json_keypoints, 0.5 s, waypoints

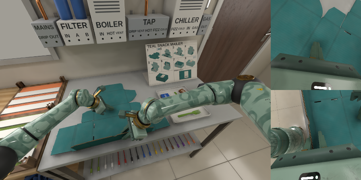R 406 -26 833, 10 55 -83, 99 0 12, 18. L 602 22 798, 21 -57 -80, -94 -34 0, 0. Base. Head -14 42. Camera 173 -21 1314, 72 -18 -67, -24 -97 0
{"right": {"points": [394.6, -91.8, 932.7, 387.5, -26.3, 830.7, 424.7, -26.2, 835.1]}, "left": {"points": [577.5, 90.6, 893.8, 592.9, 19.0, 798.3, 611.7, 25.7, 798.3]}, "base": [0.0, 0.0, 0.000], "head": [-0.243, 0.735]}

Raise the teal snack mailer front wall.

{"right": {"points": [444.6, -78.9, 963.6, 414.9, -18.4, 854.6, 504.2, -18.8, 867.3]}, "left": {"points": [578.0, 90.3, 887.4, 592.2, 19.3, 791.1, 612.1, 26.5, 791.1]}, "base": [0.1, 0.0, 0.000]}
